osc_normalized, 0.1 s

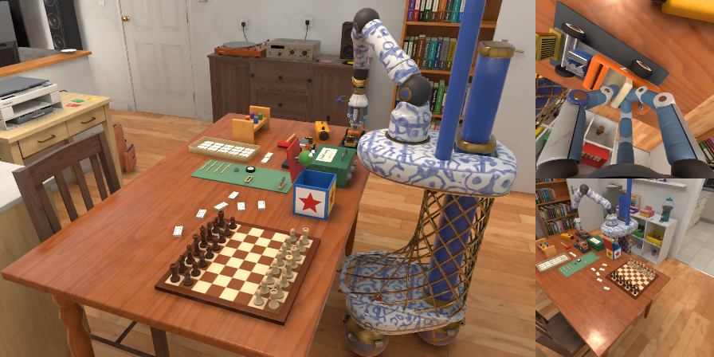R 297 -369 88, -2 8 -100, -3 -100 -8, 7, tips 0 -17 146, 6 6 143, -6 6 144. Base. Camera 59 1514 760, 30 -84 -46, -94 -34 0

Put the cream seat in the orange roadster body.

[0.000, 0.000, 0.000, 0.000, 0.000, 0.000, 0.94, 0.000, -0.087, 0.038, 0.061, 0.049, 0.037, -0.067, 0.062, 0.042, 0.000, 0.000, 0.000]
